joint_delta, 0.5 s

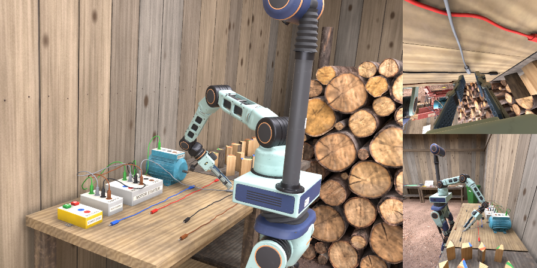R joints 27 71 -3 69 -37 72 -36, 385 -388 44, -63 -36 -69, 50 -86 0, 31. Torso joints 426. Base. Camera -438 1335 646, 49 -85 -19, -86 -51 6

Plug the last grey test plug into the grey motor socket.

R501505502513498468509493 B500500500
